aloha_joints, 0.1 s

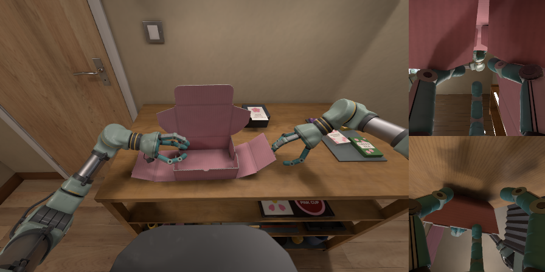R joints 80 58 -87 75 -76 91 -8, 517 -292 65, -6 70 -71, -98 11 18, 76, tips 0 -46 146, 40 23 146, -39 23 146. L joints 38 33 -29 94 -94 83 37, 505 67 97, 2 -96 -27, 86 15 -48, 38, tips 0 27 146, 15 -20 145, -25 -14 146. Torso joints 289. Base. Head -1 42. Camera 107 -2 521, 74 -1 -67, -1 -100 0
[0.669, 0.577, -0.504, 1.642, -1.645, 1.450, 0.654, 0.26, 0.000, 0.027, 0.146, 0.015, -0.020, 0.145, -0.025, -0.014, 0.146, 1.395, 1.014, -1.515, 1.317, -1.322, 1.589, -0.131, 0.53, 0.000, -0.046, 0.146, 0.040, 0.023, 0.146, -0.039, 0.023, 0.146, 0.289, 0.000, 0.000, 0.000, -0.011, 0.733]

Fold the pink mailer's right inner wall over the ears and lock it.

[0.664, 0.564, -0.508, 1.607, -1.639, 1.450, 0.618, 0.30, 0.000, 0.029, 0.147, 0.023, -0.018, 0.147, -0.025, -0.014, 0.147, 1.381, 0.935, -1.501, 1.287, -1.261, 1.604, -0.014, 0.54, 0.000, -0.046, 0.146, 0.040, 0.023, 0.146, -0.040, 0.023, 0.146, 0.289, 0.000, 0.000, 0.000, -0.013, 0.731]
